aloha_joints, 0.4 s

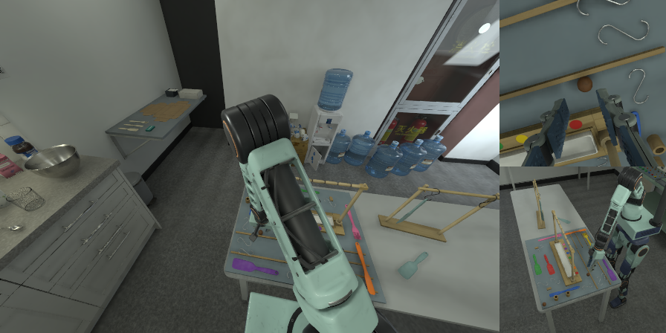R joints -43 46 -15 131 -14 -8 49, 398 160 848, 25 -1 -97, 3 100 0, 38. Torso joints 456. Base. Camera 3 150 1599, 73 13 -67, 17 -98 0
[-0.744, 0.795, -0.256, 2.287, -0.238, -0.141, 0.852, 0.28, 0.456, 0.000, 0.000, 0.000]

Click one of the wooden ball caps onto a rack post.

[-0.760, 0.816, -0.259, 2.279, -0.241, -0.155, 0.840, 0.28, 0.456, 0.000, 0.000, 0.000]
